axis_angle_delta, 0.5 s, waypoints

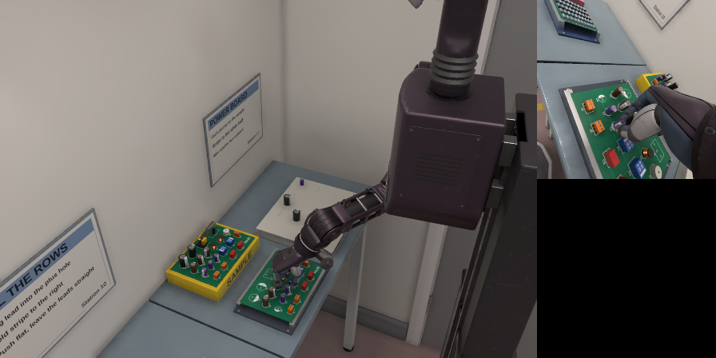R 333 -31 844, -3 0 -100, 93 37 -3, 3, tips 12 27 104, 13 48 106, 6 38 53, -9 35 47, -18 35 43. Base. Camera 63 790 1792, 29 -76 -59, -94 -33 -3

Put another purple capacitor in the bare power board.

position: 0.0 -0.1 -0.1; rotation: 0.84 -0.53 0.10 0.1; gripper: 0.0; thumb: 0.2 1.3 -0.4; index: 0.2 -1.2 -0.4; middle: 0.0 -0.1 0.0; ring: 0.0 0.0 0.0; little: 0.1 0.0 0.0
